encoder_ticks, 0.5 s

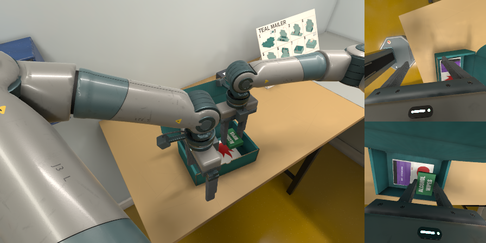R joints 84 24 -88 104 -96 91 -102, 567 -54 93, -1 0 -100, 4 -100 0, 54. L joints 116 30 -120 132 -84 63 7, 436 126 138, 0 0 -100, 100 5 0, 112. Torso joints 739. Base. Camera 141 252 692, 68 -20 -71, -34 -94 -6
3000,2316,1049,3229,961,3084,884,54,3367,2390,678,3553,1094,2765,2132,112,739,0,0,2048

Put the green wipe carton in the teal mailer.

2946,2311,1015,3210,894,3041,871,51,3367,2390,678,3553,1094,2765,2133,112,739,0,0,2048
